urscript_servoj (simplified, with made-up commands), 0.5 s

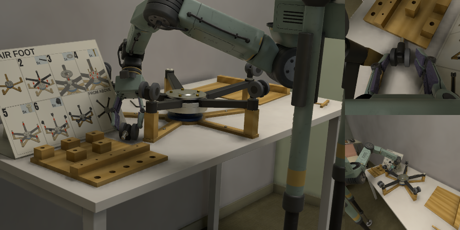R joints -50 116 117 100 74 98 -157, 642 182 48, -39 48 -79, 86 50 -12, 62. Torso joints 601. Base. Camera -487 1323 513, 62 -74 -26, -76 -65 3
servoj([-0.8775, 2.0272, 2.0479, 1.7492, 1.2940, 1.7112, -2.7381])
rq_move(123)
set_torso([0.601])
set_base([0.000, 0.000, 0.0000])

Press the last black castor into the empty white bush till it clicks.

servoj([-0.9390, 2.0146, 1.9942, 1.8642, 1.4474, 1.6749, -2.7995])
set_torso([0.600])
set_base([0.000, 0.000, 0.0001])
